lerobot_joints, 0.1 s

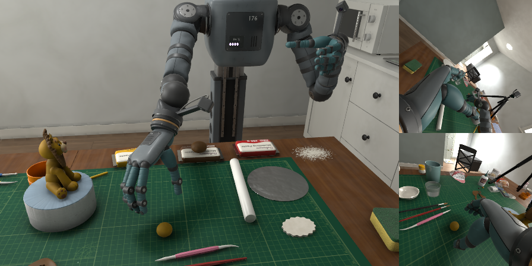R joints 48 13 -6 62 -7 -66 55, 661 -295 77, 32 13 -94, 65 -75 12, 83, tips 15 -3 124, 21 96 125, 4 96 125, -13 96 122, -28 97 106. L joints 14 23 2 135 -124 55 -98, 440 66 317, 23 -97 1, -97 -23 2, 96, tips 15 12 123, 21 -106 124, 4 -106 125, -13 -107 122, -28 -104 102. Torso joints 652. Camera 1182 -283 478, -89 11 -44, 12 99 1
{"right_j1.pos": 47.5, "right_j2.pos": 13.3, "right_j3.pos": -6.5, "right_j4.pos": 62.2, "right_j5.pos": -7.2, "right_j6.pos": -66.2, "right_j7.pos": 54.6, "right_grip.pos": 87, "right_thumb_x.pos": 14.5, "right_thumb_y.pos": -2.6, "right_thumb_z.pos": 124.0, "right_index_x.pos": 21.4, "right_index_y.pos": 95.8, "right_index_z.pos": 125.3, "right_middle_x.pos": 3.9, "right_middle_y.pos": 95.6, "right_middle_z.pos": 125.4, "right_ring_x.pos": -12.5, "right_ring_y.pos": 96.1, "right_ring_z.pos": 121.8, "right_little_x.pos": -28.2, "right_little_y.pos": 96.9, "right_little_z.pos": 106.2, "left_j1.pos": 13.7, "left_j2.pos": 23.0, "left_j3.pos": 1.8, "left_j4.pos": 135.5, "left_j5.pos": -124.2, "left_j6.pos": 55.3, "left_j7.pos": -98.3, "left_grip.pos": 100, "left_thumb_x.pos": 15.0, "left_thumb_y.pos": 12.0, "left_thumb_z.pos": 123.1, "left_index_x.pos": 21.1, "left_index_y.pos": -105.6, "left_index_z.pos": 124.2, "left_middle_x.pos": 4.0, "left_middle_y.pos": -106.2, "left_middle_z.pos": 125.3, "left_ring_x.pos": -12.6, "left_ring_y.pos": -106.9, "left_ring_z.pos": 121.5, "left_little_x.pos": -28.2, "left_little_y.pos": -104.4, "left_little_z.pos": 102.2, "t1.pos": 651.7}

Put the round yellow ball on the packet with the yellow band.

{"right_j1.pos": 47.9, "right_j2.pos": 13.1, "right_j3.pos": -6.7, "right_j4.pos": 60.7, "right_j5.pos": -7.7, "right_j6.pos": -64.7, "right_j7.pos": 55.1, "right_grip.pos": 86, "right_thumb_x.pos": 14.7, "right_thumb_y.pos": -1.8, "right_thumb_z.pos": 124.6, "right_index_x.pos": 21.4, "right_index_y.pos": 95.1, "right_index_z.pos": 125.9, "right_middle_x.pos": 3.9, "right_middle_y.pos": 95.6, "right_middle_z.pos": 125.4, "right_ring_x.pos": -12.5, "right_ring_y.pos": 96.0, "right_ring_z.pos": 121.7, "right_little_x.pos": -28.1, "right_little_y.pos": 97.1, "right_little_z.pos": 106.3, "left_j1.pos": 13.7, "left_j2.pos": 23.1, "left_j3.pos": 1.8, "left_j4.pos": 135.5, "left_j5.pos": -124.2, "left_j6.pos": 55.3, "left_j7.pos": -98.3, "left_grip.pos": 100, "left_thumb_x.pos": 15.0, "left_thumb_y.pos": 12.0, "left_thumb_z.pos": 123.1, "left_index_x.pos": 21.1, "left_index_y.pos": -105.6, "left_index_z.pos": 124.2, "left_middle_x.pos": 4.0, "left_middle_y.pos": -106.2, "left_middle_z.pos": 125.3, "left_ring_x.pos": -12.6, "left_ring_y.pos": -106.9, "left_ring_z.pos": 121.5, "left_little_x.pos": -28.2, "left_little_y.pos": -104.4, "left_little_z.pos": 102.2, "t1.pos": 651.7}
